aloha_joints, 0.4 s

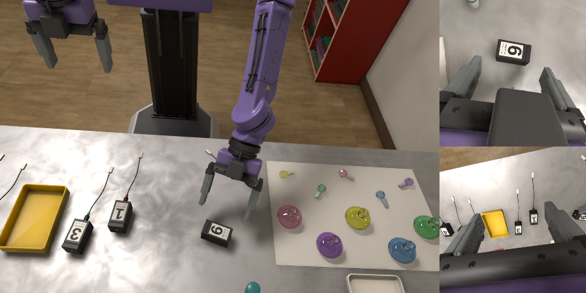R joints 141 -6 23 61 19 -97 53, 581 -80 301, 0 0 -100, 0 100 0, 94. L joints 113 12 13 66 20 -11 -43, 751 221 66, 65 -21 -73, -32 -95 0, 94. Torso joints 712. Camera 1052 163 682, -60 6 -80, -2 100 8
[1.974, 0.202, 0.232, 1.145, 0.346, -0.200, -0.742, 1.00, 2.465, -0.098, 0.399, 1.067, 0.339, -1.695, 0.917, 1.00, 0.712]

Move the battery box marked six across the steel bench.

[1.910, 0.187, 0.244, 1.059, 0.351, -0.219, -0.735, 0.91, 2.463, -0.098, 0.399, 1.065, 0.340, -1.696, 0.917, 1.00, 0.711]
